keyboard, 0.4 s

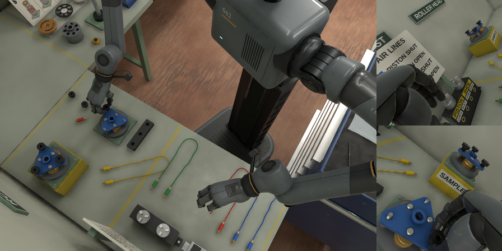R -333 1076 547, 1 100 -1, -58 0 -81, 19, tips 15 27 123, 25 63 124, 6 63 124, -14 43 56. L 57 952 169, -34 93 -16, 90 37 22, 36, tips 17 -21 124, 26 -73 125, 6 -73 125, -13 -40 67. Camera 2023, -1 92 40, 100 1 0

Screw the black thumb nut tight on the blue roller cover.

R> a1 e46 x15 L> x1
